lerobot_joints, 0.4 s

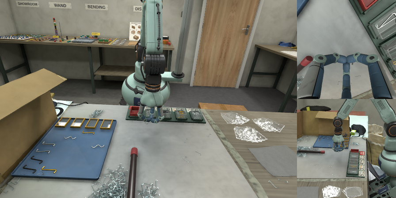R joints -5 16 121 -2 33 -105, 380 32 60, 0 0 -100, -37 93 0, 1, tips 0 -8 133, 7 3 133, -9 5 133. Torso joints 168. Base. Camera 1017 14 488, -89 1 -45, -1 100 4
{"j1.pos": -4.7, "j2.pos": 15.6, "j3.pos": 120.6, "j4.pos": -2.0, "j5.pos": 33.0, "j6.pos": -105.4, "grip.pos": 1, "thumb_x.pos": 0.0, "thumb_y.pos": -7.6, "thumb_z.pos": 133.0, "index_x.pos": 7.3, "index_y.pos": 3.3, "index_z.pos": 133.1, "middle_x.pos": -9.1, "middle_y.pos": 5.0, "middle_z.pos": 132.7, "t1.pos": 167.7, "forward.pos": 0.0, "left.pos": 0.0, "turn_left.pos": 0.0}

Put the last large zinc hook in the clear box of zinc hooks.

{"j1.pos": -21.7, "j2.pos": 14.8, "j3.pos": 122.5, "j4.pos": -7.7, "j5.pos": 33.0, "j6.pos": -101.9, "grip.pos": 0, "thumb_x.pos": 0.0, "thumb_y.pos": -2.3, "thumb_z.pos": 129.3, "index_x.pos": -0.7, "index_y.pos": -0.6, "index_z.pos": 127.0, "middle_x.pos": -0.7, "middle_y.pos": 0.5, "middle_z.pos": 127.2, "t1.pos": 167.7, "forward.pos": 0.0, "left.pos": 0.0, "turn_left.pos": 0.0}
